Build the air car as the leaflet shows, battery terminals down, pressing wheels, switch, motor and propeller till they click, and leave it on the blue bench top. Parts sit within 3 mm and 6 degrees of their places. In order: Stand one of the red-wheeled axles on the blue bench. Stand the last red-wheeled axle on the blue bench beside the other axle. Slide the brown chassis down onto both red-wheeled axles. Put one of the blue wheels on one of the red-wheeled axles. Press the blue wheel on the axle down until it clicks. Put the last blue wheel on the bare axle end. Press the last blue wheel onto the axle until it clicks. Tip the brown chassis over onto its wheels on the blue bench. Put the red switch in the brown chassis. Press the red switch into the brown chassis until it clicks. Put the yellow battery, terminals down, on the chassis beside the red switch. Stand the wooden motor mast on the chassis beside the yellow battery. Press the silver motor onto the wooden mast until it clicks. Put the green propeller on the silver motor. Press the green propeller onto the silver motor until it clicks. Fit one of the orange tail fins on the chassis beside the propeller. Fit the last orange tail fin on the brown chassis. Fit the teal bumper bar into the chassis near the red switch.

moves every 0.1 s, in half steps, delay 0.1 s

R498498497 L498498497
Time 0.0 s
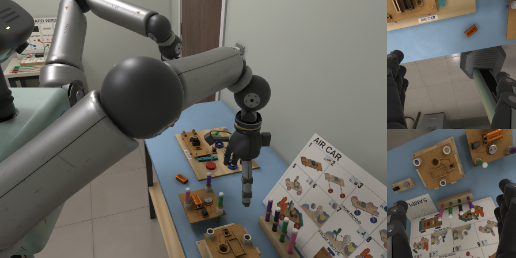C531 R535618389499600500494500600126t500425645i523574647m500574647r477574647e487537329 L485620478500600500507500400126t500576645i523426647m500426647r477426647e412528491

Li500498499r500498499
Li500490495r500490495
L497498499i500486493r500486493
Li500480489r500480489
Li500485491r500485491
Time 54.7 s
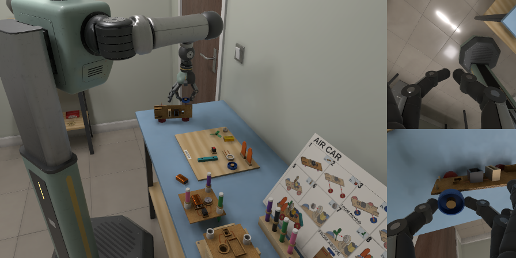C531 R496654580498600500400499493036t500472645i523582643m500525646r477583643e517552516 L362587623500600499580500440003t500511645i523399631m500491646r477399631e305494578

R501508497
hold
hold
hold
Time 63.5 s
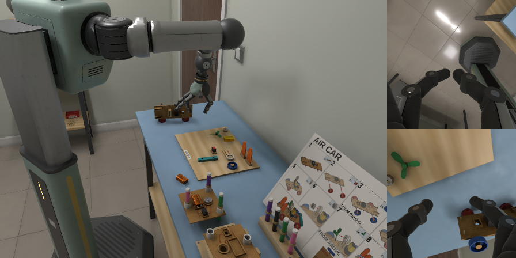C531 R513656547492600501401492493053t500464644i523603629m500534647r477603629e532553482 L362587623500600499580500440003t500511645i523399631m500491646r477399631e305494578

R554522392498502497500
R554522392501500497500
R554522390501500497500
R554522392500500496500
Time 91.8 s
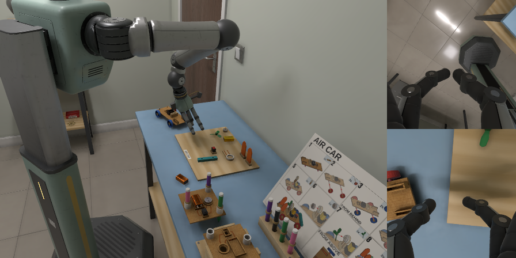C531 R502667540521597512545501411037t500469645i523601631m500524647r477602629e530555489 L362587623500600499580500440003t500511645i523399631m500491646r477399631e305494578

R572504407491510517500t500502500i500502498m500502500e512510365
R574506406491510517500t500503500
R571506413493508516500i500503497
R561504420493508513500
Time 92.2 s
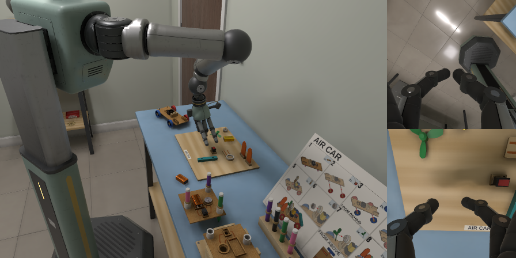C531 R518668520509599505539501408033t500473645i523600631m500523646r477602630e534556459 L363587622500600500580500440003t500511645i523399631m500491646r477399631e305493578

R548502434494508510500e488506438
R536502453495504507500t500501500r500502498e491508459
R523500471496502505500e496504480
R509498488
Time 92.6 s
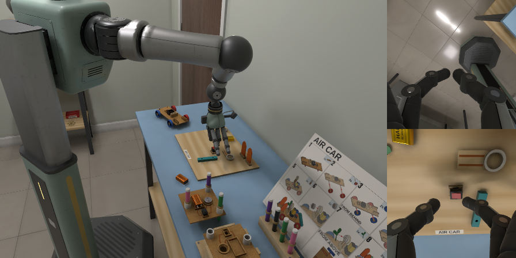C531 R528670505500600501534501406032t500474645i523600631m500523646r477601631e531557444 L363587622500600499580500440003t500511645i523399631m500491646r477399631e305494578

hold
hold
hold
hold
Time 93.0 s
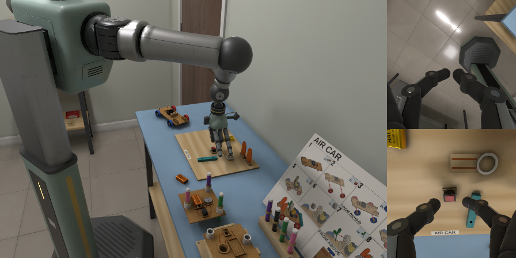C531 R530669504499600500534500406031t500475645i523600631m500523646r477601631e531557443 L363587623500600500580500440003t500511645i523399631m500491646r477399631e305494578

hold
R496506500500502500500
R494512501500504500500
R496520500498504501500
R497526499
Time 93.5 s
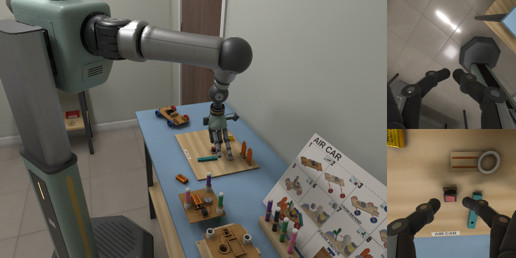C531 R529671504499600500532500405031t500475645i523600631m500523646r477601631e531558444 L363587622500600500580500440003t500511645i523399631m500491646r477399631e305494578

R497524499
R499516498
R500508500
hold
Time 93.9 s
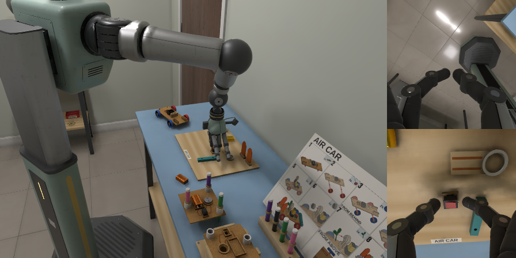C531 R529676504499600499531500405031t500475645i523600631m500523646r477601631e532559446 L363587623500600500580500440003t500511645i523399631m500491646r477399631e305494578

hold
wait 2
R499496498t500501500i500502498m500499500r500502498
R499496498502498499500t500505500m500495500
R499496498t500508500m500492500
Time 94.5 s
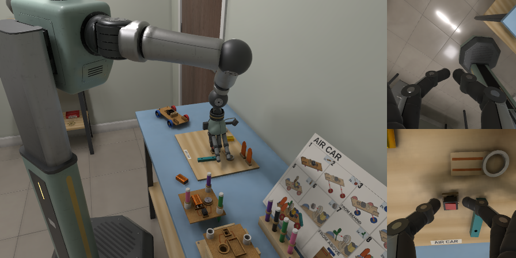C531 R529676504499600499532500405030t500475645i523600632m500523646r477601631e532559446 L363587623500600500580500440003t500511645i523399631m500491646r477399631e305494578

Rt500505500m500496500r500502498
Rt500504499i500501499m500495499r500501499
Rt500504499i500499501m500494498r500498502
Rt500504499i500497502r500496503
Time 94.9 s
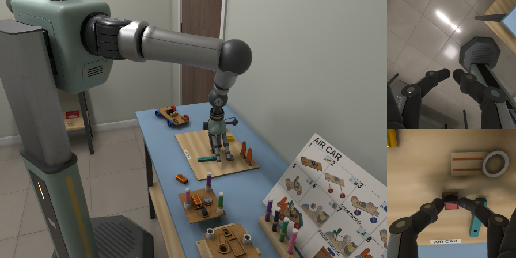C531 R529676504499600500532500405019t500481645i523599632m500517646r477600632e531559446 L363587622500600500580500440003t500511645i523399631m500491646r477399631e305494578

Ri500497503r500496503
Rt500504499i500497502r500497503
R499496498i500495504r500495503
R499486498r500496503
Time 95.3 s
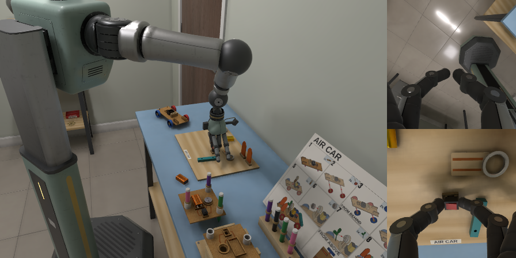C531 R529676504499600500532500405017t500481645i523595635m500516646r477596635e531559446 L363587623500600500580500440003t500511645i523399631m500491646r477399631e305494578

R497470499499502498500m500495499r500499501
R494444506499506498500i500500499
R486426517500512500500
R462444551500524500500i500501499m500494498
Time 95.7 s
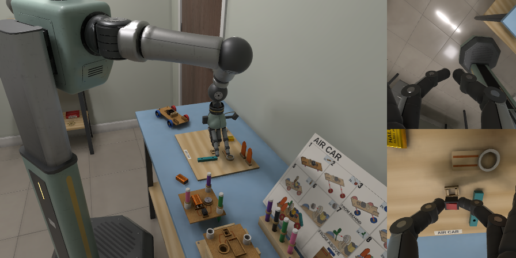C531 R529667505500600500529500404017t500482644i523591638m500516646r477592638e531557444 L363587622500600500580500440003t500511645i523399631m500491646r477399631e305494578

R437476585500536500500i500495503e517492593
R426494605500540500500
R427498607501540502500
R424500606501542502500
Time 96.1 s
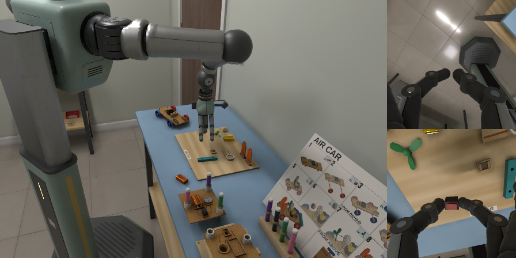C531 R516662524500600500504500400017t500482645i523588640m500516646r477593637e534556459 L363587623500600500580500440003t500511645i523399631m500491646r477399631e305493578

R427500600500542500500
R424498602501544502500e476512625
R425498603501544502500e466510624
R428498602502542499500
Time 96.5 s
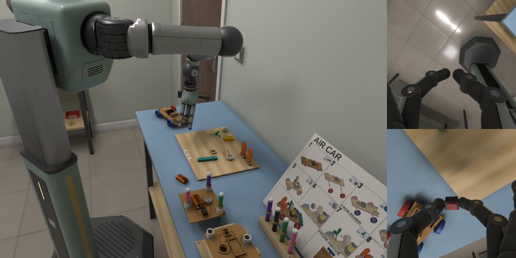C531 R500662547499600500472499404017t500482645i523587640m500516646r477593637e531559486 L362587623500600500580500440003t500511645i523399631m500491646r477399631e305493578

R427500600502540499500
R428498602501540502500
R428498602501542502500
R426498603500542500500e425506599
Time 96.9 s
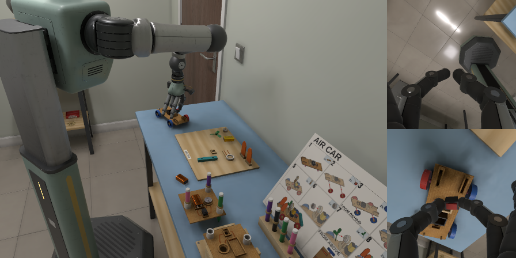C531 R485662570499600500444499417017t500482645i523587641m500516646r477593637e521562510 L362587623500600499580500440003t500511645i523399631m500491646r477399631e305493578

R429498599502540499500e416494599
R438502590502538499500e418500582
R448510572502532499500e427512561
R471520539502518499500e451518536
